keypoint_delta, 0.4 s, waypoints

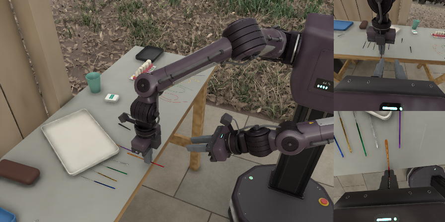R -68 750 677, 1 100 -1, 45 0 89, 2. L 76 653 649, -81 44 39, 44 0 90, 26. Camera 788, 0 63 78, 100 1 0

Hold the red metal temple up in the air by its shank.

R553453508560491478555491470 L500500501500500500500500500
